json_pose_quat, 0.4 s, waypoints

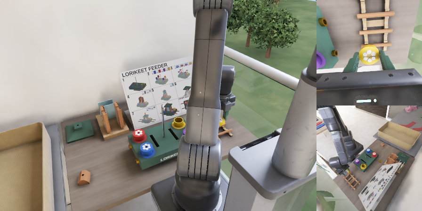R 313 -280 107, 0 0 -100, 0 -100 0, 50. Base. Camera -294 258 738, 76 -31 -57, -41 -91 -6
{"arm": {"position": [0.313, -0.280, 0.107], "rotation": [0.001, 1.000, 0.000, -0.002], "gripper": 0.050}, "base": [0.000, 0.000, 0.000]}

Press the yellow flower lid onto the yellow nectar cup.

{"arm": {"position": [0.367, -0.175, 0.148], "rotation": [-0.002, 1.000, 0.000, 0.000], "gripper": 0.040}}
